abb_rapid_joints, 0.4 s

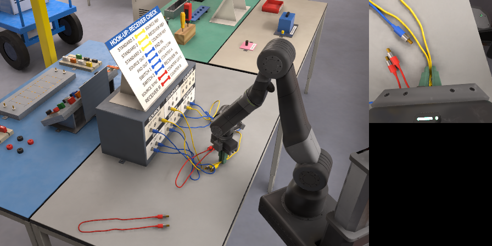R joints -38 32 112 0 36 -66, 384 168 17, 0 0 -100, -97 -24 0, 6. Torso joints 451. Camera -656 863 1136, 72 -36 -60, -44 -90 0
MoveAbsJ [-37.6,32.3,111.9,-0.1,35.7,-66.0], vmax, fine, tool0;
g_MoveTo 6.1;
Set_torso [451.4];

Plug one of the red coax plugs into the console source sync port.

MoveAbsJ [-32.2,29.2,116.3,0.1,34.4,-78.3], vmax, fine, tool0;
g_MoveTo 0.0;
